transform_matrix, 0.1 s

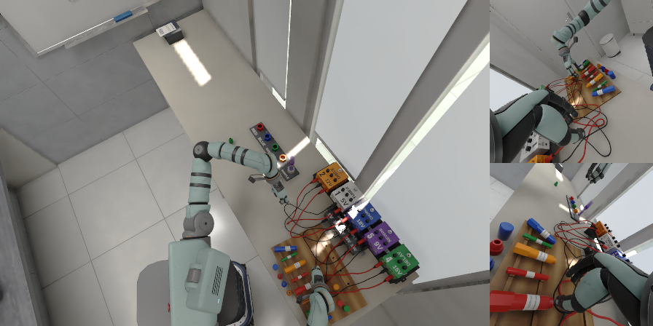R 546 -26 91, 1 0 -100, 27 96 0, 35, tips 12 16 104, 18 63 105, 4 63 105. L 457 300 221, 0 0 -100, -50 87 0, 20, tips 12 -23 104, 18 -55 105, 3 -56 105. Base. Camera 358 -124 1509, -1 43 -90, 99 -14 -8
right matrix: -0.962 0.271 0.011 0.546 0.271 0.962 -0.004 -0.026 -0.011 -0.001 -1.000 0.091; gripper: 0.035; thumb: 0.012 0.016 0.104; index: 0.018 0.063 0.105; middle: 0.004 0.063 0.105
left matrix: -0.868 -0.496 -0.002 0.457 -0.496 0.868 -0.002 0.300 0.003 -0.001 -1.000 0.221; gripper: 0.020; thumb: 0.012 -0.023 0.104; index: 0.018 -0.055 0.105; middle: 0.003 -0.056 0.105
base: 0.000 0.000 0.000

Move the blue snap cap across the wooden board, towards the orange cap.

right matrix: -0.963 0.269 0.003 0.487 0.269 0.963 -0.002 0.002 -0.003 -0.001 -1.000 0.093; middle: 0.004 0.063 0.106
left matrix: -0.868 -0.496 -0.001 0.458 -0.496 0.868 -0.001 0.300 0.002 0.000 -1.000 0.221; gripper: 0.021; thumb: 0.012 -0.022 0.105; index: 0.018 -0.056 0.105
